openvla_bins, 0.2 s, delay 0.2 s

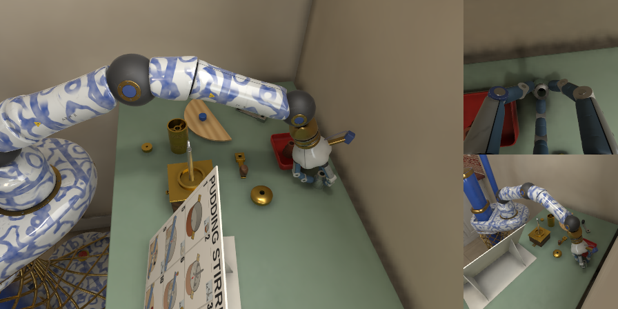R 228 55 848, 37 59 71, -41 80 -45, 29, tips 0 -21 147, 20 11 147, -21 12 147. Base. Camera 699, 4 -66 -75

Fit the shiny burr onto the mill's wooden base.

128 128 128 128 128 128 19 128 131 126 125 127 126 133 126 126 128 128 128
